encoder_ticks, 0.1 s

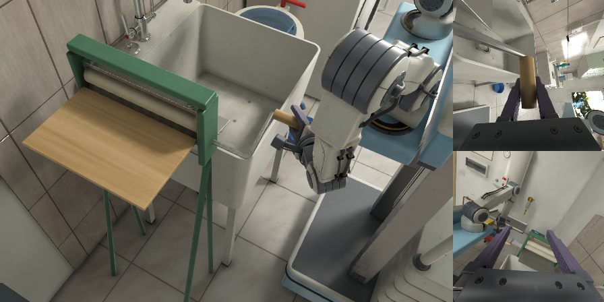R joints 19 14 110 70 110 33, 596 -67 792, -16 98 -7, 93 17 32, 80. L joints 75 48 145 56 62 64, 476 228 447, 56 -75 -34, 1 -41 91, 26. Torso joints 780. Camera 324 888 1185, 26 -53 -81, -87 -49 3
2259,2204,3301,2848,3302,2423,80,2903,2599,3700,2689,2752,2777,26,780

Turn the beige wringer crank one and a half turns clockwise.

2257,2202,3300,2850,3302,2425,80,2911,2750,3607,2728,2688,2685,24,780
